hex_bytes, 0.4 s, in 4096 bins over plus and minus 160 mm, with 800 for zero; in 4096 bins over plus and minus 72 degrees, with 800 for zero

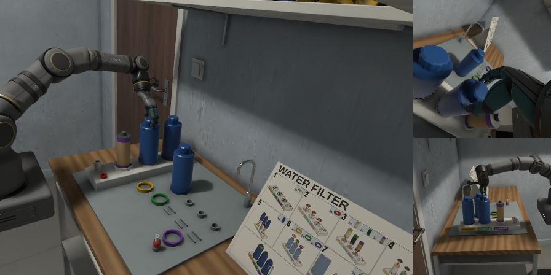R -172 385 1009, 0 100 0, 55 0 -83, 54, tips 12 6 104, 20 73 105, 6 73 105. Base. Camera 608, 5 39 92, 99 -12 0

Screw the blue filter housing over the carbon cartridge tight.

8048057F97FC80144157F8008008008017EE804800800800800800800
